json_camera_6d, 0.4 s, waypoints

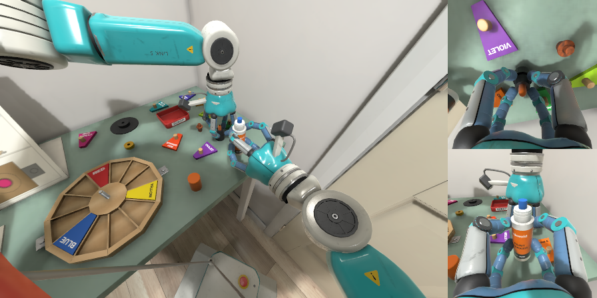R 36 -26 337, -49 -57 66, 67 24 71, 37, tips 0 -25 122, 25 0 122, 0 25 122, -26 0 122. L -11 -56 445, 0 66 75, -92 -29 25, 25, tips 0 19 123, 20 0 123, 0 -20 123, -20 0 123. Base. Head 23 49. Camera 1109, 0 -66 -75
{"right": {"position": [0.036, -0.026, 0.337], "rotation": [0.563, -0.784, -0.260, 0.665, 0.244, 0.705], "gripper": 0.037, "thumb": [0.000, -0.025, 0.122], "index": [0.025, 0.000, 0.122], "middle": [0.000, 0.025, 0.122], "ring": [-0.026, 0.000, 0.122]}, "left": {"position": [-0.011, -0.056, 0.445], "rotation": [-0.383, 0.695, -0.609, -0.924, -0.291, 0.249], "gripper": 0.025, "thumb": [0.000, 0.019, 0.123], "index": [0.020, 0.000, 0.123], "middle": [0.000, -0.020, 0.123], "ring": [-0.020, 0.000, 0.123]}, "base": [0.000, 0.000, 0.000], "head": [0.400, 0.850]}

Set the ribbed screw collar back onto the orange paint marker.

{"right": {"position": [0.036, -0.026, 0.337], "rotation": [0.563, -0.784, -0.260, 0.665, 0.244, 0.705], "gripper": 0.022, "thumb": [0.000, -0.005, 0.112], "index": [-0.007, 0.005, 0.103], "middle": [0.003, -0.008, 0.102], "ring": [0.005, 0.005, 0.104]}, "left": {"position": [-0.011, -0.056, 0.445], "rotation": [-0.383, 0.695, -0.609, -0.924, -0.291, 0.249], "gripper": 0.019, "thumb": [0.000, 0.017, 0.123], "index": [0.015, 0.000, 0.123], "middle": [0.000, -0.016, 0.123], "ring": [-0.013, 0.000, 0.123]}, "base": [0.000, 0.000, 0.000], "head": [0.400, 0.850]}
